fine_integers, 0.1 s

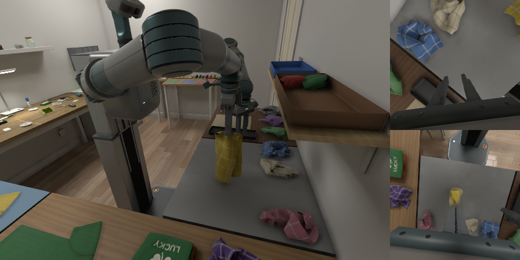R 518 -98 1016, 0 0 -100, 0 100 0, 2. L 560 192 862, 0 0 -100, -64 -77 0, 41. Camera 591 -769 1377, -27 85 -46, 96 28 -5
51779,-9850,101644,11,31382,-32,233,55986,19245,86218,29517,-10711,-12,4065

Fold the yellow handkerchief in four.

51929,-9939,101972,9,31379,-61,0,55993,19236,86212,29519,-10713,-13,4065
